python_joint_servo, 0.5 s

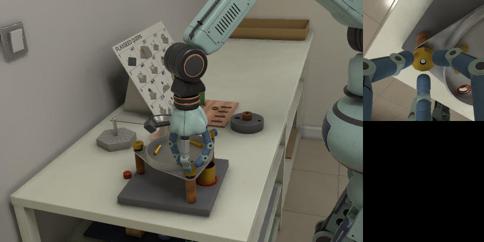R joints -47 45 85 -4 47 130, 395 423 135, 0 1 -100, 16 -99 -1, 26, tips 0 -21 146, 19 9 145, -18 11 145. Torso joints 318. Base. Camera 87 1248 647, 33 -85 -41, -94 -34 -5
arm.servo_j([-0.812, 0.778, 1.482, -0.071, 0.825, 2.266])
arm.gripper.move(0.026)
arm.move_thumb(0.000, -0.021, 0.146)
arm.move_index(0.019, 0.009, 0.145)
arm.move_middle(-0.018, 0.011, 0.145)
torso.move(0.318)
base.move(0.000, 0.000, 0.000)

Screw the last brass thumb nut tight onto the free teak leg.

arm.servo_j([-0.813, 0.780, 1.482, -0.073, 0.824, 1.455])
arm.gripper.move(0.033)
arm.move_thumb(0.000, -0.024, 0.146)
arm.move_index(0.020, 0.012, 0.146)
arm.move_middle(-0.021, 0.012, 0.146)
